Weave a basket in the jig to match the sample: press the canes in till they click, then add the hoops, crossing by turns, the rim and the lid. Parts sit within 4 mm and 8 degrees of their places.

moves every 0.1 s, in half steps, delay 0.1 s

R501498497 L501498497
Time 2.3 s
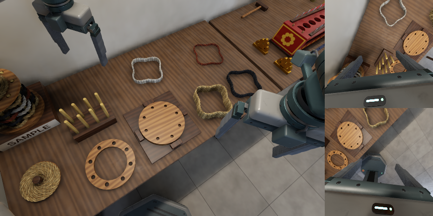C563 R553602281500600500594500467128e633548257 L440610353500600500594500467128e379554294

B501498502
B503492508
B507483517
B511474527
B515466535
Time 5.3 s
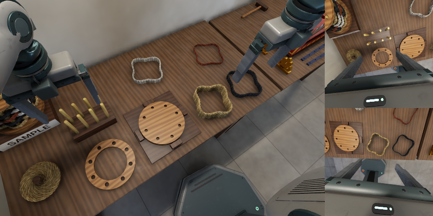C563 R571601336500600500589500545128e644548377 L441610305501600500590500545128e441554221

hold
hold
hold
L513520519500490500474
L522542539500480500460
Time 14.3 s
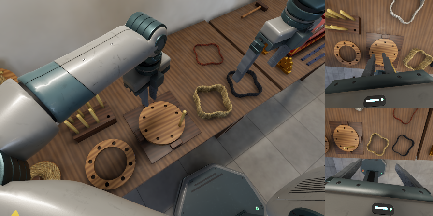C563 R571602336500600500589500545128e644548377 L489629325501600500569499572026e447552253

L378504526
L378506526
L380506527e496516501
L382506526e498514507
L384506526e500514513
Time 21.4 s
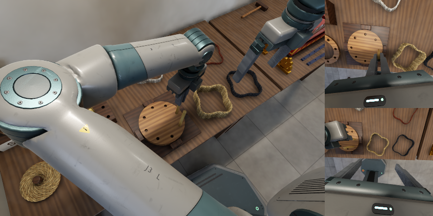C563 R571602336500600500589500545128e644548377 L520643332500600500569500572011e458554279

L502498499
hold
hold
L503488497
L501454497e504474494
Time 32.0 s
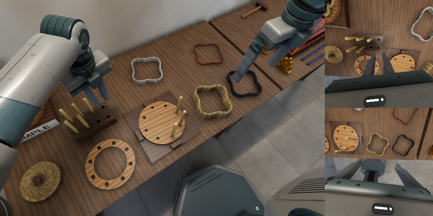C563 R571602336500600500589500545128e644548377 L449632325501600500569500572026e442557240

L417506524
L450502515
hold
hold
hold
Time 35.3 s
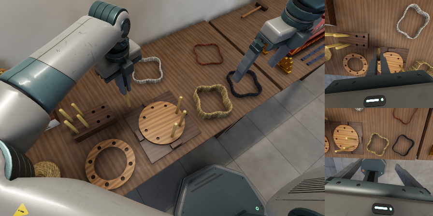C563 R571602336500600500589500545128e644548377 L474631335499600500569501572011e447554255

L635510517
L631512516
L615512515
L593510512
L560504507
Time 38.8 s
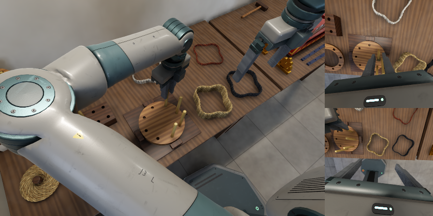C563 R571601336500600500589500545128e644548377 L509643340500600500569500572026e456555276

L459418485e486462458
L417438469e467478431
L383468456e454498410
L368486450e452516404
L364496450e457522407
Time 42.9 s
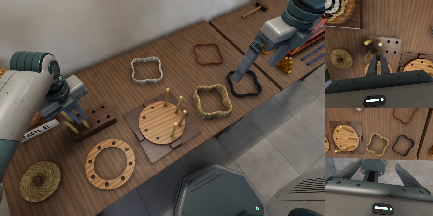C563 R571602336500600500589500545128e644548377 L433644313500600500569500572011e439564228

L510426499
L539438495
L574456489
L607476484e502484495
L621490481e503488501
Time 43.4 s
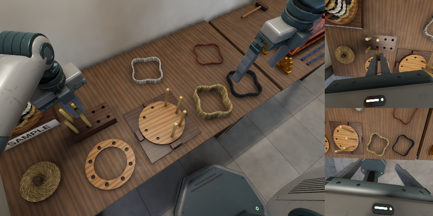C563 R571602336500600500589500545128e644548377 L438631312500600500569500572011e440560227

L626500479e503490508
L627504481e503490514
L627506481
L627508481
L627510481
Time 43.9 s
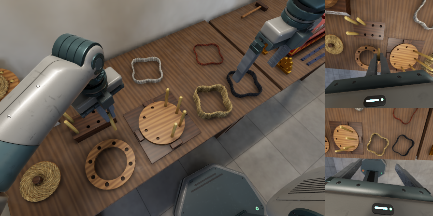C563 R571601336500600500589500545128e644548377 L463630309499600500569501572011e440558227

L626512479
L624512480e510486552
L621512481e514478559
L607510484e514482559
L586510487e511490551
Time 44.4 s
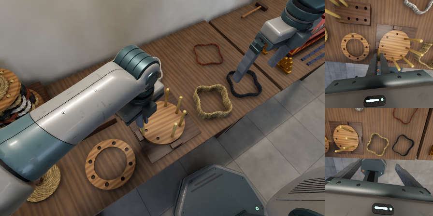C563 R571602336500600500589500545128e644548377 L489633305499600500569501572011e442555236

L554506492e508496535
hold
hold
hold
L501498497
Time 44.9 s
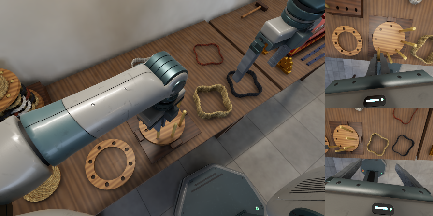C563 R571602336500600500589500545128e644548377 L501634303500600500569500572011e443553243

hold
L504506499
L504516499
L504524499
L502524499
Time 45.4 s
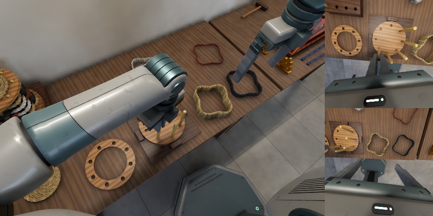C563 R571602336500600500589500545128e644548377 L501636303500600500569500572011e443554243

L502524499
L504526499
L504532499
L502534499
L501526497
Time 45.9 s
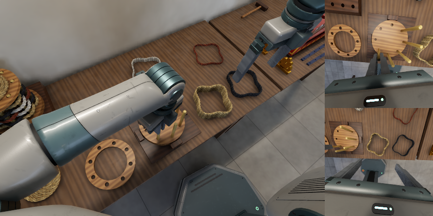C563 R571602336500600500589500545128e644548377 L501642303500600500569500572011e443557244

hold
hold
hold
hold
L503506497
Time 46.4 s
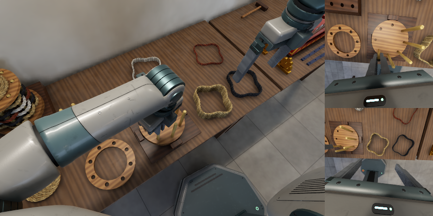C563 R571602336500600500589500545128e644548377 L501643303500600500569500572011e443558244

L503498497500500500515
L503496497
hold
hold
L504488499
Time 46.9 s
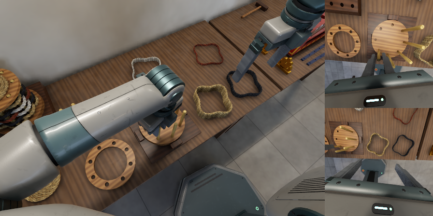C563 R571602337500600500589500545128e644548377 L501643303500600500569500572026e443558244

L502456499
L494422502e509460489
L460418512e501466466
L421438521e494486453
L388468531e490508453
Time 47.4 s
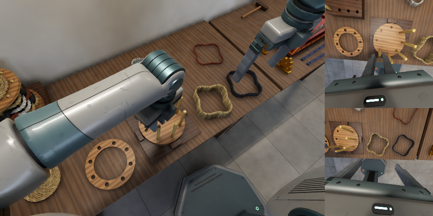C563 R571602336500600500589500545128e644548377 L497632304500600500569500572026e443553241

L372486534
L368496535
L368500535
L368502535
L368504535
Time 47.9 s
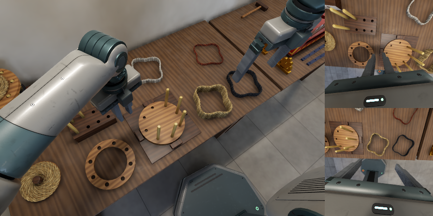C563 R571602336500600500589500545128e644548377 L470629312501600500569500572026e441556232

L368506535e500508513
L369506537
L369508537
L373508536
L388510532
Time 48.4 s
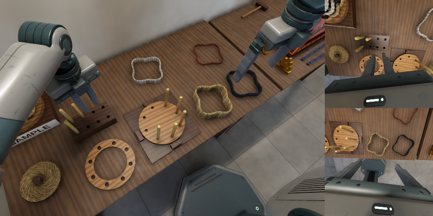C563 R571602336500600500589500545128e644548377 L441631319501600500569500572026e441559233

L410508527
L445506517
hold
hold
hold
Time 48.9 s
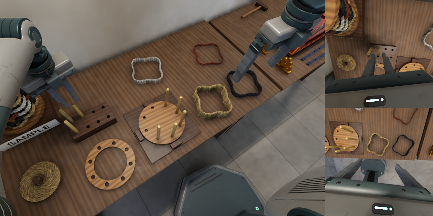C563 R571602336500600500589500545128e644548377 L426633323500600500569500572026e441561239

hold
L502524499e500506513
L500548500e500514511
L501564497
L502556499
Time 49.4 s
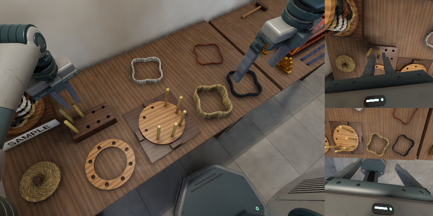C563 R571601336500600500589500545128e644548377 L426638324500600500569500572026e441562239

L503536497
L504514499500500500500
hold
L502496499500500500474
L502498499
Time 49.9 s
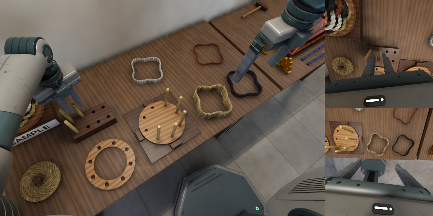C563 R571602336500600500589500545128e644548377 L426644323500600500569500572026e441565240

hold
hold
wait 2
L504474499
L504450499
L504428499
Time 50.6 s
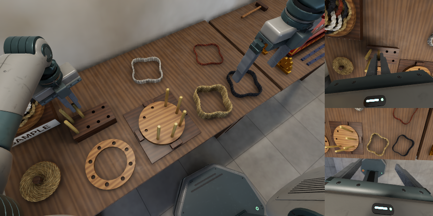C563 R571602336500600500589500545128e644548377 L426643323500600500569500572011e441565240

L511426500
L541438507e507470514
L577456515
L607476520
L622490523
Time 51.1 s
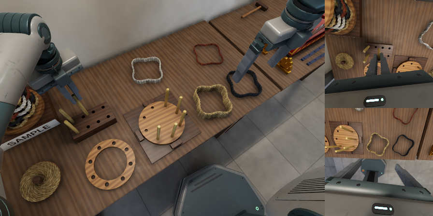C563 R571602336500600500589500545128e644548377 L433630325499600500569500572011e442559240

L627500524e511486537
L627504524
L626506522
L626506522
L627508524e521488560
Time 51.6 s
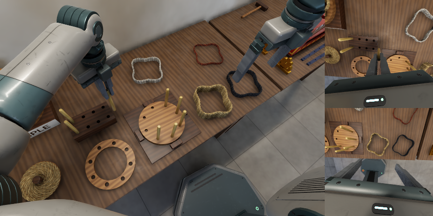C563 R571602336500600500589500545128e644548377 L460631330499600500569501572011e444556246

L627510524
L627512524
L622512523
L606510518
L586510515
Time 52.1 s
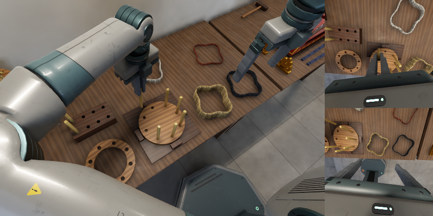C563 R571602336500600500589500545128e644548377 L486633336499600500569501572011e448553259

L554504509
hold
L508498499
hold
hold
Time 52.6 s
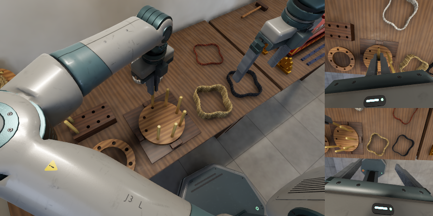C563 R571602336500600500589500545128e644548377 L495634337500600500569500572011e451553266

hold
hold
L502508499e503502508
L501516497e503504508
L501522497
L502522499
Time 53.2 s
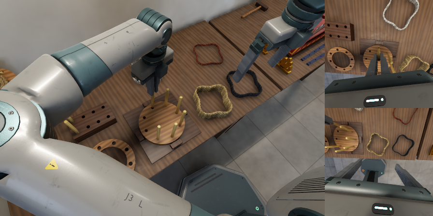C563 R571601336500600500589500545128e644548377 L495636337500600500569500572011e451553266

L502524499
L502528499
L501534497
L501534497
L501526497
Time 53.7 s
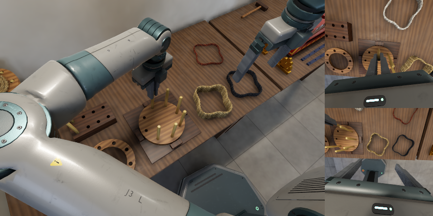C563 R571601336500600500589500545128e644548377 L494642337500600500569500572011e451556267

hold
hold
hold
hold
L501506497
L501498497498500501515
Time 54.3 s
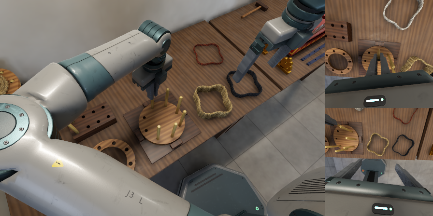C563 R571602336500600500589500545128e644548377 L494643337499600500569500572011e451557267

hold
hold
L504492499
L504486499
L504456499
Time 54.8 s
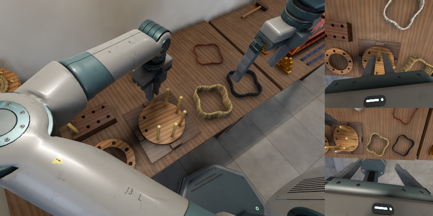C563 R571602337500600500589500545128e644548377 L494643337499600499569501572026e451557267

L495424498e502464487
L462420482e490464459
L424438465e474482433
L392468451e464504415
L378484447e465512411
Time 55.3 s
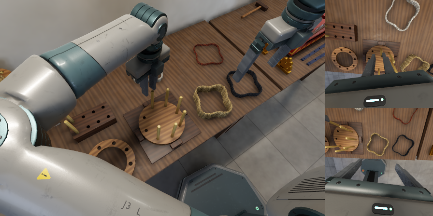C563 R571602337500600500589500545128e644548377 L489631335499600500569501572026e450552261

L373496445500500500500
L375500446
L377502445
L377502445e481520428
L377504445
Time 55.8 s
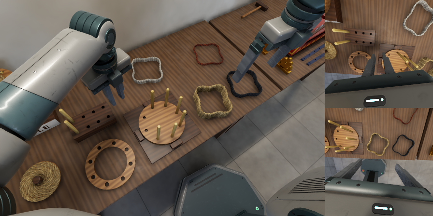C563 R571602336500600500589500545128e644548377 L462630324500600500569500572026e443556241

L377506445
L377508445
L380508447
L394508452e495514468
L415506462
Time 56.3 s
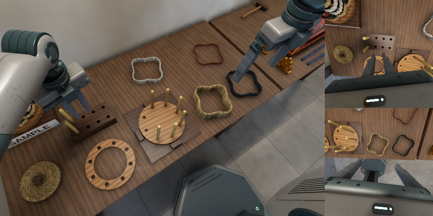C563 R571602336500600500589500545128e644548377 L435632312500600500569500572026e440561227

L449502475
hold
hold
hold
L503524501
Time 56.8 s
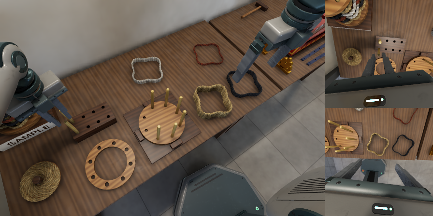C563 R571602336500600500589500545128e644548377 L424633307500600500569500572026e439562223

L503548501
L502564499
L502556499
L502534499
L504514499
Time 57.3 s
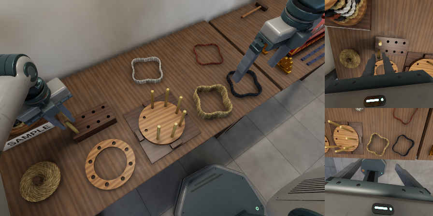C563 R571602336500600500589500545128e644548377 L424642307500600500569501572026e439565224

hold
L504498499500500500474
hold
hold
hold
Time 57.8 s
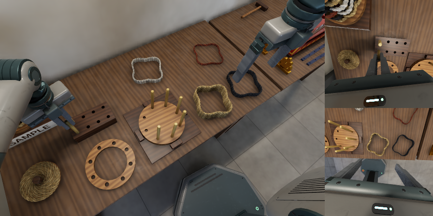C563 R571601336500600500589500545128e644548377 L424644307500600500569500572011e439566224

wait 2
L502474499
L502450499e503478503
L502428499
L511424500
L547438501
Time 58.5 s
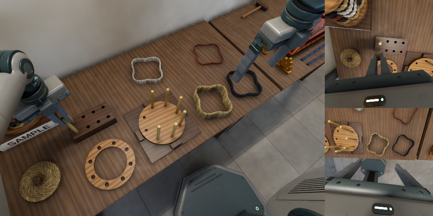C563 R571602336500600500589500545128e644548377 L424636307500600500569500572011e439564223

L586456504
L620478505
L636492508e503486514
L641502508e503484522
L642506508
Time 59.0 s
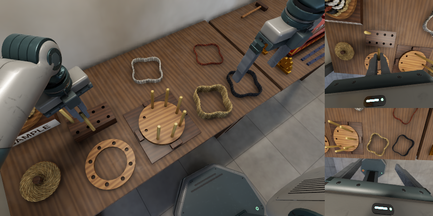C563 R571601336500600500589500545128e644548377 L444630309499600500569501572011e440560223

L642510506
L642512506
L642514508e508488559
L638514507e513480568
L623514506
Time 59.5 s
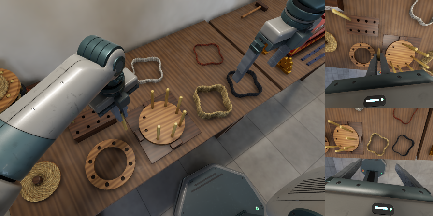C563 R571602336500600500589500545128e644548377 L473632311499600500569501572011e441557231

L601510505
L564506501
L532502500
hold
hold
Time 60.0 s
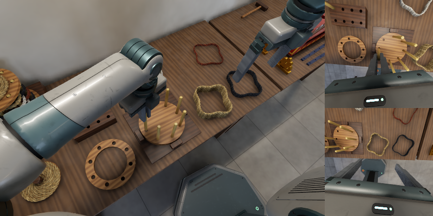C563 R571602336500600500589500545128e644548377 L489634311500600499569501572011e443555242

hold
L501508502
L501516502
L501522502
L503522501
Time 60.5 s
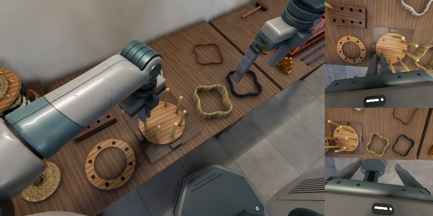C563 R571602336500600500589500545128e644548377 L489636312500600499569501572011e443555242

L502524499
L504528499
L504534499
L502536499
L502526499
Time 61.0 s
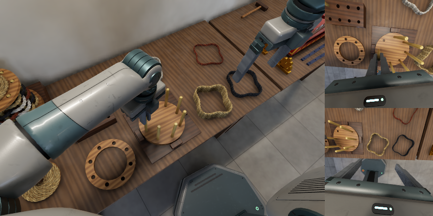C563 R571601336500600500589500545128e644548377 L489642312500600499569501572011e442558243

hold
hold
hold
hold
L501506497
L501498497500500500515
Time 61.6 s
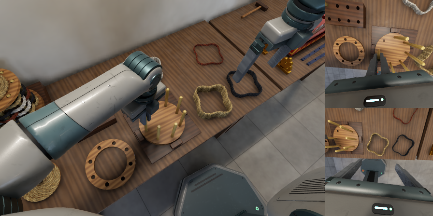C563 R571602336500600500589500545128e644548377 L489643312499600500569501572011e442559243

hold
hold
L504494499
L504488499
L504454499e503476497
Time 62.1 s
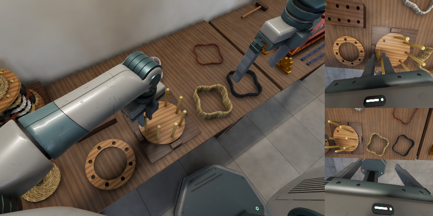C563 R571601336500600500589500545128e644548377 L489643312499600500569501572026e442559243

L496422499e504464488
L463416502e501466472
L424438505e494488460
L393468508e491506456
L377486511e491514461
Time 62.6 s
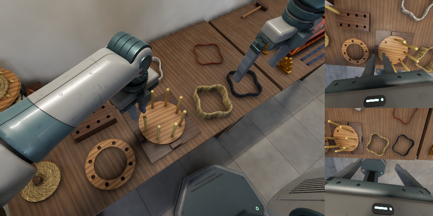C563 R571601336500600500589500545128e644548377 L481630313500600500569500572026e442554239

L374496510500500500500e493514467
L374500510
L374502510
L374502510
L374504510
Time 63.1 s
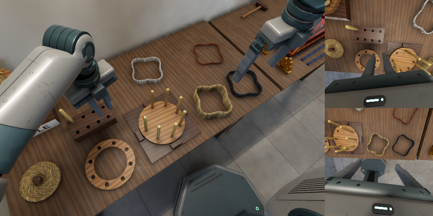C563 R571601336500600500589500545128e644548377 L454630315501600500569500572026e441558231

L374506510
L374508510e500508519
L379508510e502506529
L393508510e503504533
L413508507
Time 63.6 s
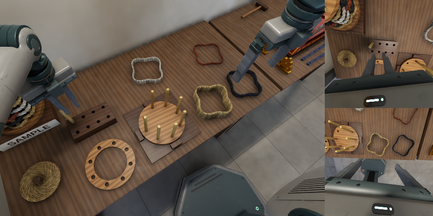C563 R571601336500600500589500545128e644548377 L426632317501600500569499572026e440560232

L449504505
L477500502
hold
hold
hold
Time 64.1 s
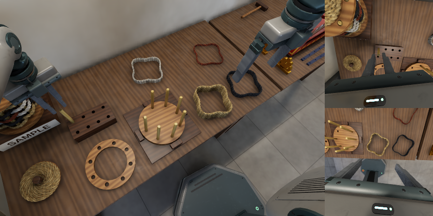C563 R571602336500600500589500545128e644548377 L417633318500600500569500572026e441561235

L502524499
L500548500
L502564499
L502556499
L504534499
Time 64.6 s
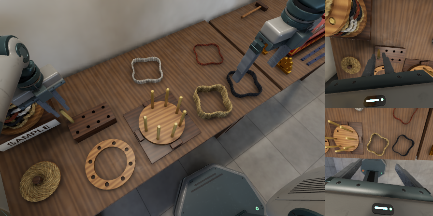C563 R571602336500600500589500545128e644548377 L417641318500600500569500572026e440564236

L504514499
hold
L504498499500500500474
hold
hold
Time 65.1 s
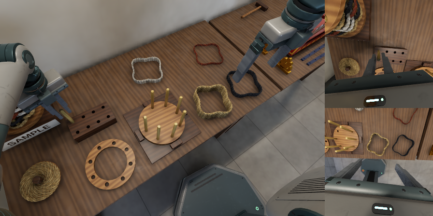C563 R571602336500600500589500545128e644548377 L417644318500600500569500572011e440566236

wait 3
L502474499
L502450499
L502428499e505470507
L510424499e506466504
L542436505
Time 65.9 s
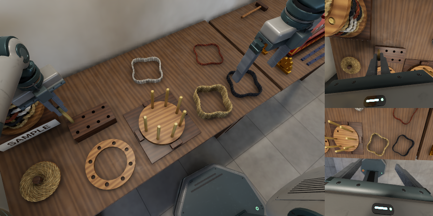C563 R571602336500600500589500545128e644548377 L417638318500600500569500572011e440564236

L579454507
L610474511
L623486512
L627496513e505488513
L627502513e506486523
